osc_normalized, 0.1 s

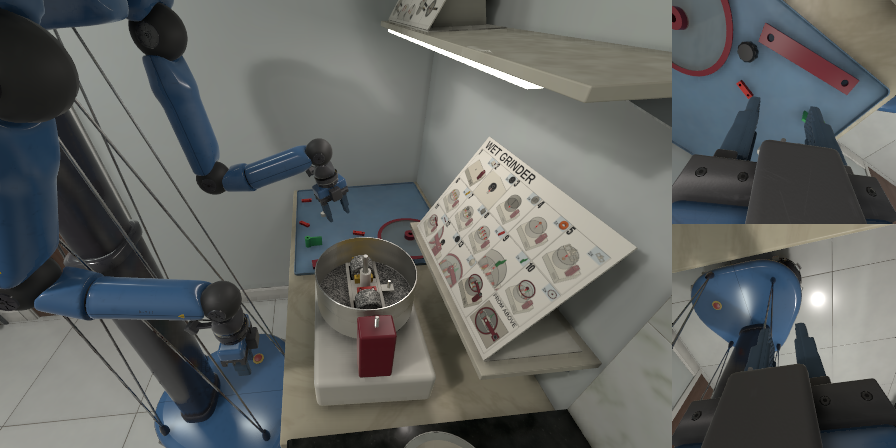R 204 -216 74, 0 0 -100, 0 -100 0, 26. L 461 202 193, 21 7 -98, -90 -39 -22, 51. Base. Camera 409 -620 758, 4 80 -59, 100 -8 -4

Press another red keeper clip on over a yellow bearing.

[0.000, 0.000, 0.000, 0.000, 0.000, 0.000, 0.46, -0.054, 0.118, -0.072, -0.010, -0.001, 0.076, -0.09, 0.000, 0.000, 0.000]
